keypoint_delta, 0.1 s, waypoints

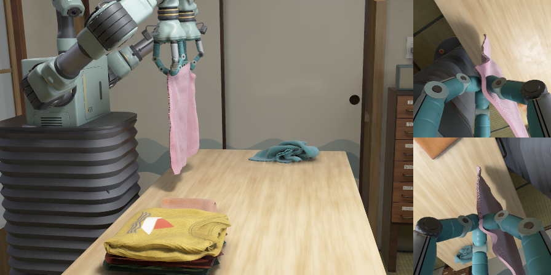R -105 100 1459, 1 100 9, -35 -8 93, 1, tips 0 -10 142, 8 3 142, -7 1 142. L -65 100 1691, 2 100 9, 98 0 -18, 2, tips 0 11 144, 7 -4 143, -7 -4 142. Base. Camera 1290, -1 20 98, 100 3 0

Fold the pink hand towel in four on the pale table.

R494504498501500496499500504t500513492i481490485m521492486 L494504501508500496492500500t500483490i478512483m521512484 B500501500
